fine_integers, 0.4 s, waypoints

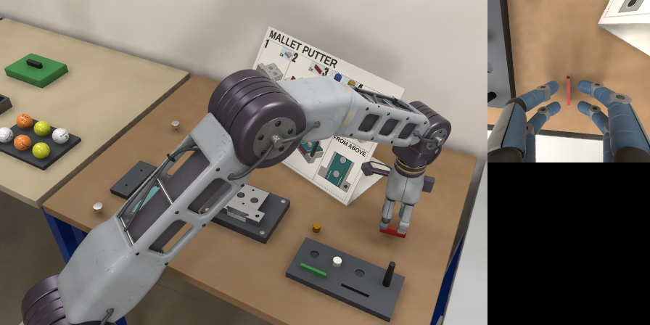R 870 -368 52, 0 0 -100, 99 15 0, 27, tips 18 -22 147, 18 21 146, -18 21 146, -18 -21 146. Base. Camera 108 -421 842, 65 36 -67, 48 -88 -1
86998,-36779,5207,-20450,-23841,-57,2736,1842,-2195,14678,1842,2141,14628,-1842,2141,14628,-1842,-2139,14629,0,0,0

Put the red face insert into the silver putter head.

87111,-37401,3207,-20403,-23868,-10,1600,1842,-1870,14675,1842,1993,14626,-1842,1992,14625,-1842,-1989,14626,-9,-67,3
